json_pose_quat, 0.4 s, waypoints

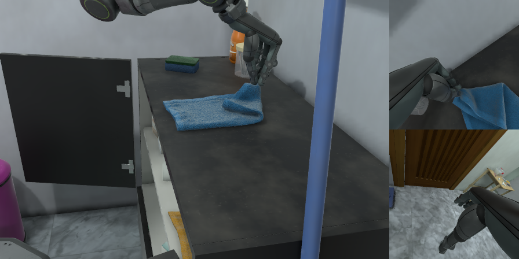R 687 -495 870, 0 0 -100, 100 0 0, 114, tips 18 -13 147, 25 124 148, 5 125 149, -15 125 145, -33 123 122. L 601 570 866, 2 3 -100, -75 -66 -3, 0, tips 19 -46 149, 28 -60 150, 4 -60 149, -15 -57 145, -33 -59 130. Camera 856 -268 1162, -40 79 -46, 88 47 4
{"right": {"position": [0.687, -0.495, 0.870], "rotation": [0.001, -0.707, -0.707, 0.001], "gripper": 0.114, "thumb": [0.018, -0.013, 0.147], "index": [0.025, 0.124, 0.148], "middle": [0.005, 0.125, 0.149], "ring": [-0.015, 0.125, 0.145], "little": [-0.033, 0.123, 0.122]}, "left": {"position": [0.601, 0.570, 0.866], "rotation": [0.016, -0.910, 0.414, -0.006], "gripper": 0.000, "thumb": [0.019, -0.046, 0.149], "index": [0.028, -0.060, 0.150], "middle": [0.004, -0.060, 0.149], "ring": [-0.015, -0.057, 0.145], "little": [-0.033, -0.059, 0.130]}}

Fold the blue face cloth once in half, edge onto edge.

{"right": {"position": [0.688, -0.495, 0.870]}, "left": {"position": [0.614, 0.581, 0.839], "thumb": [0.022, -0.082, 0.133], "index": [0.023, -0.041, 0.142], "middle": [0.005, -0.051, 0.144], "ring": [-0.015, -0.058, 0.145], "little": [-0.032, -0.059, 0.130]}}
